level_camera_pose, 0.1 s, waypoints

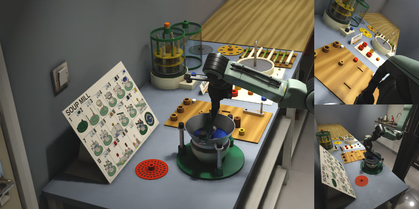R 167 893 1543, 0 100 3, 31 -3 95, 10, tips 23 36 128, 24 76 130, 8 54 76, -14 52 68. Base. Camera 1059, -3 49 87, 100 6 0
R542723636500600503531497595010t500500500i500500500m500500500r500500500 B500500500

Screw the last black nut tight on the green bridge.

R542723636500600503518497598012t500498500i500502500
